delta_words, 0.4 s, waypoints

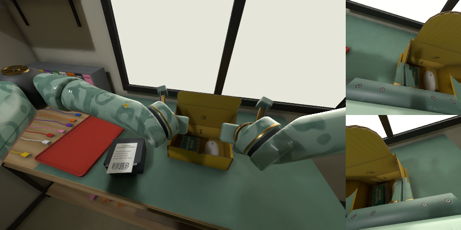R 201 308 301, 20 63 75, 96 1 -27, 2. L 5 307 351, 18 63 75, 97 -2 -22, 2. Base. Head 14 38. Camera 458, 0 62 79, 100 0 0

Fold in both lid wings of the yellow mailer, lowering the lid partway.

R left 4 down 31 near 18 tipaway 17 tipright 4 close 2 L left 5 down 33 near 17 tipaway 17 tipright 5 close 2 B500500500
